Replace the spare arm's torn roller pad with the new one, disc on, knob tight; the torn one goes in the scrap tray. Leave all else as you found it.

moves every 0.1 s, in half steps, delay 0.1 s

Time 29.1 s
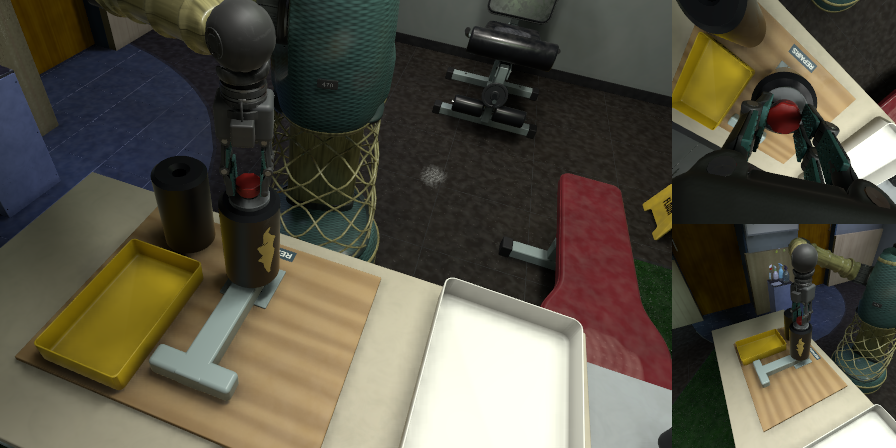C545 R480620396500600499599500511039e403581488

hold
hold
R501472502501504502500
R501444502501506502500
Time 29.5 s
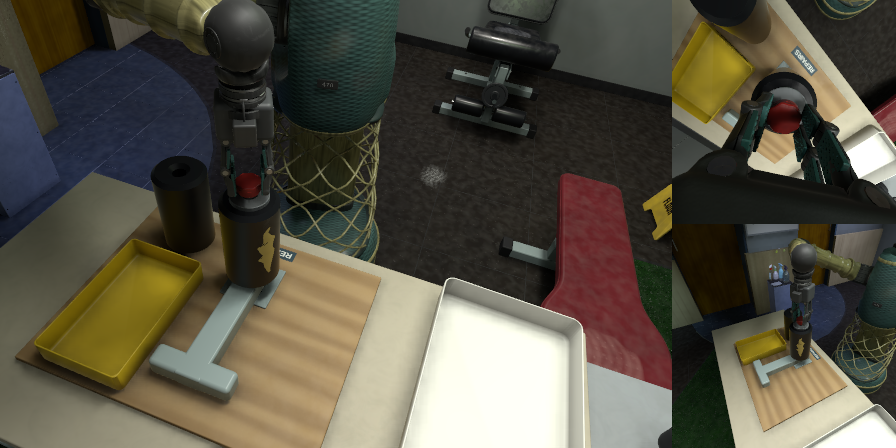C545 R480620396501600500599499516039e403581488

R502428504500514500500
R505432502500522500500
R511450496500530500500
R521474493500536500500
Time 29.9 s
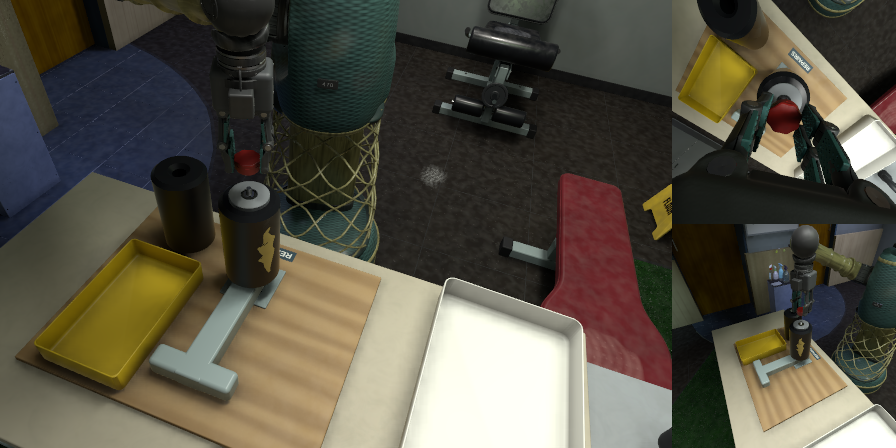C545 R480607396500600500600500506039e407575489

R532498492498538501500
R537516489498536501500
R542530486500536500500
R544538485500538500500
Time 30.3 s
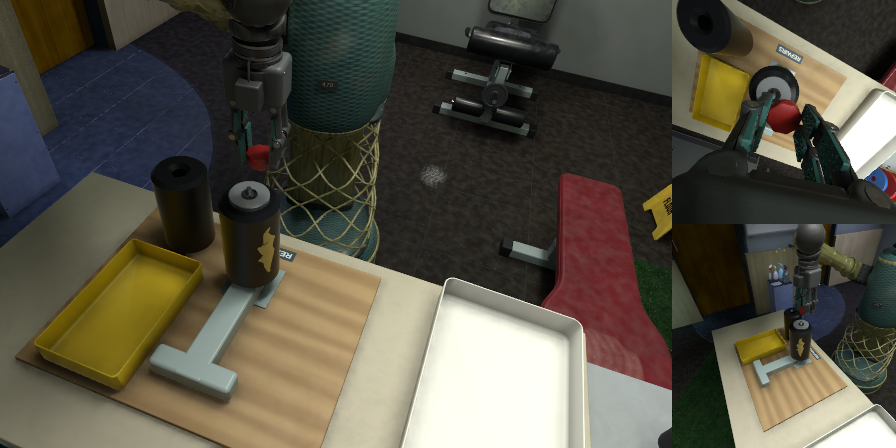C545 R486605395500600500598500479039e413572487

R545542487500538500500
R543540488500538500500
R543542488499538498500
R542544489499538498500
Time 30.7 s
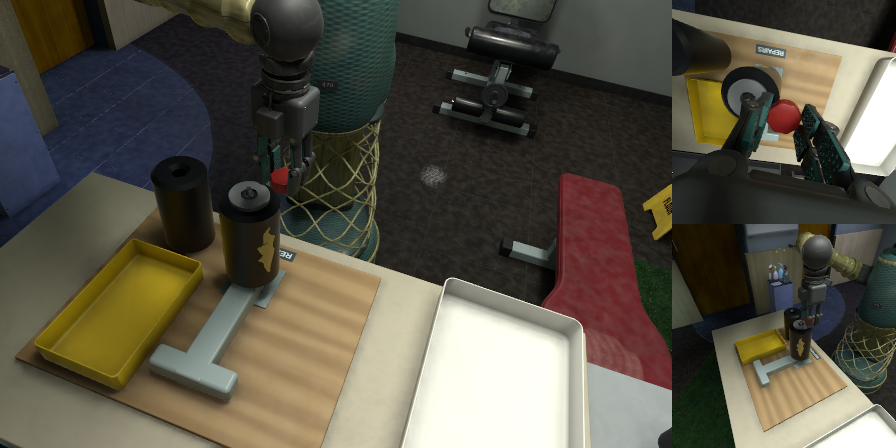C545 R495614391499600500588501452039e420574484

R540546489500536500500
R535546490500536500500e527504487
R535548490500538500500
R534550491498538501500
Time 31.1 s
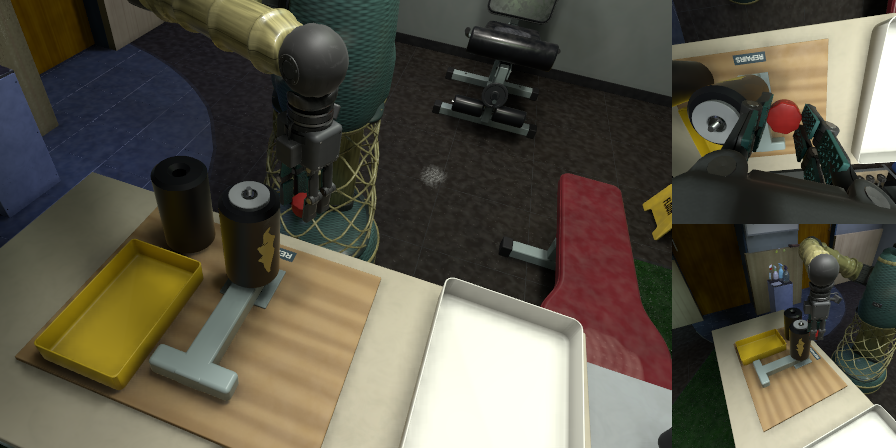C545 R504624389500600500571500430039e426576480

R531552490497538499500
R529554491499538498500
R527554492500536500500
R527554492500536500500
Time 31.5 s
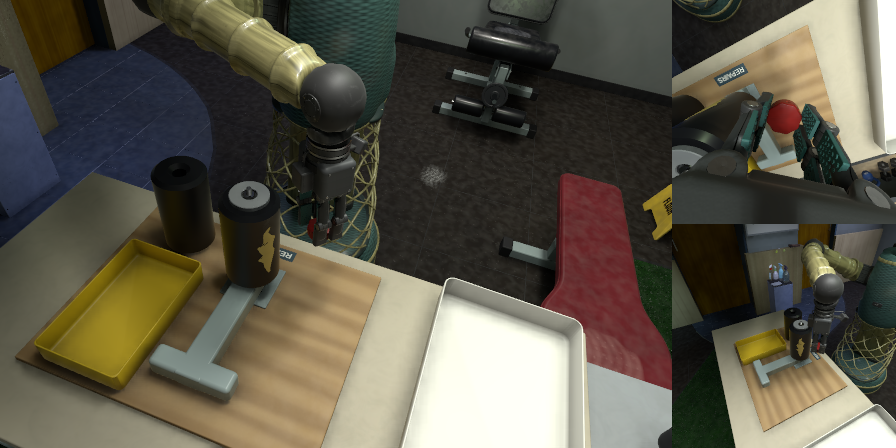C545 R510634387500600500551500414039e431579478

R528556494500538500500
R526556493499538498500
R525556491499538498500
R527554492500538500500
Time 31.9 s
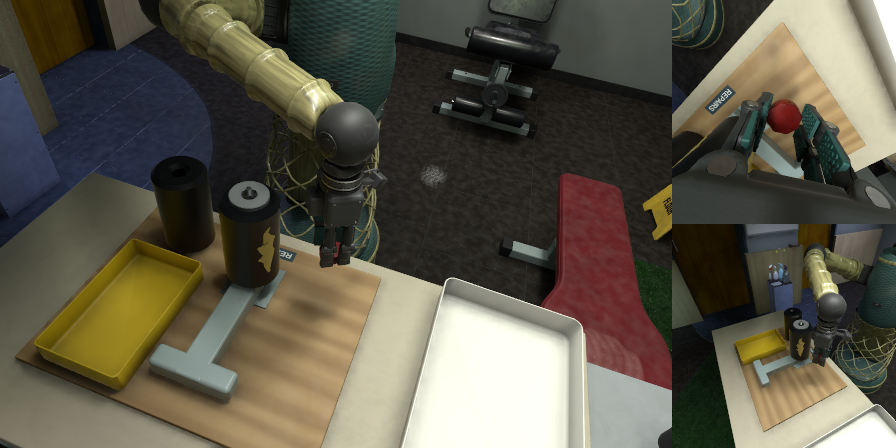C545 R516648385500600500521500402039e436583475

R527554492500536500500
R526556493500536500500
R526558493500538500500
R526562493498536501500
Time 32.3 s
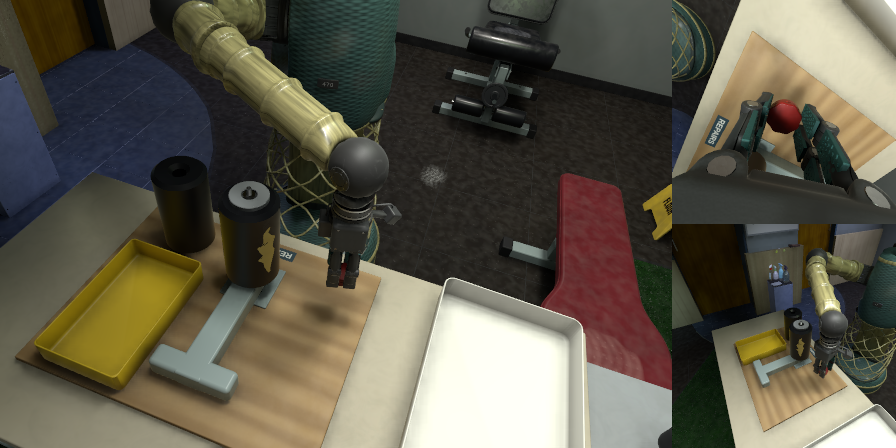C545 R522660383500600501493501400039e442587472

R524570494498530501500
R518574495499526498500
R509562495499516498500
R502544499500506500500e507514496
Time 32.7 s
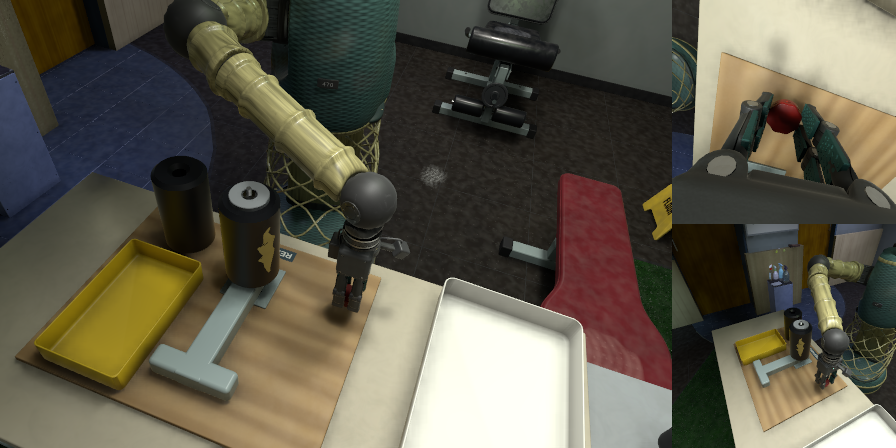C545 R527675382500600500470500405039e447594469

R503528501
R501518502
R500510500
hold
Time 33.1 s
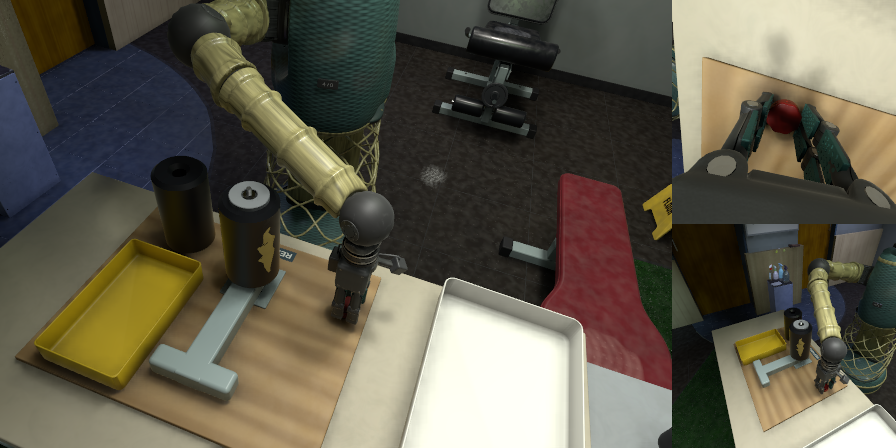C545 R527683382500600500467500406039e448597468

hold
R503500501500500500513
R503498501
R503496501
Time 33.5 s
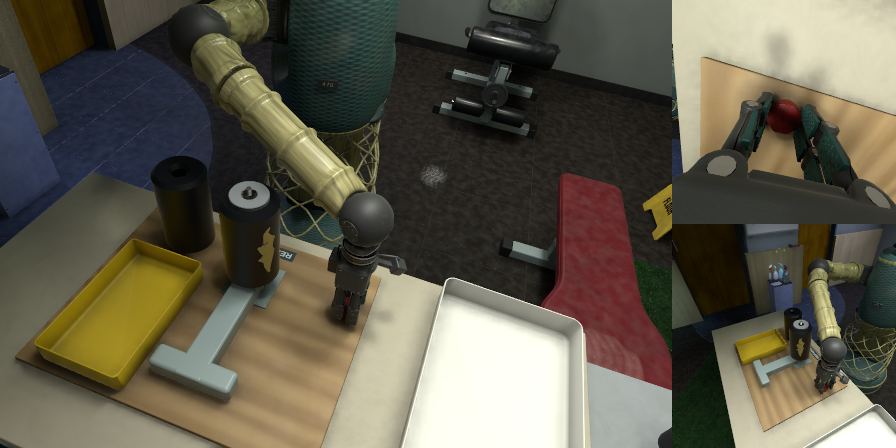C545 R527683382500600500467500406039e448597468

hold
hold
hold
hold
hold
